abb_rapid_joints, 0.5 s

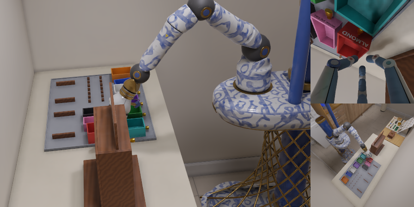R joints -24 45 -14 100 -136 -4 60, 668 114 888, 56 3 -83, -6 100 0, 23, tips 0 -20 147, 17 10 147, -17 10 147. Torso joints 558. Base. Camera 634 1663 1871, -9 -86 -50, -99 12 -3
MoveAbsJ [-23.5,44.7,-14.3,99.9,-136.0,-3.9,59.9], vmax, fine, tool0;
g_MoveTo 23.5;
Set_thumb [0.0,-19.8,146.6];
Set_index [16.9,9.8,146.6];
Set_middle [-17.1,10.1,146.8];
Set_torso [558.0];
Set_base [0.0,0.0,0.0];

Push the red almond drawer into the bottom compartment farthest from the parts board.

MoveAbsJ [-20.4,46.0,-9.8,100.7,-136.3,0.3,58.6], vmax, fine, tool0;
g_MoveTo 23.4;
Set_thumb [0.0,-19.8,147.1];
Set_index [16.4,10.2,146.7];
Set_middle [-16.8,10.1,146.8];
Set_base [-0.1,0.2,0.0];
